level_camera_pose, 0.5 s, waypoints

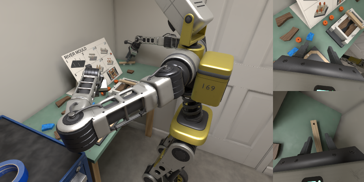R -68 561 1355, -48 86 17, -15 -27 95, 43. L -192 479 690, -11 81 58, 98 0 19, 65. Base. Camera 614, 1 55 83, 100 -2 0
R483640589452586517485473595043 L452620423489581558598500519065 B500500500

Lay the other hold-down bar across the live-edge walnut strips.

R483647588452586517485473595039
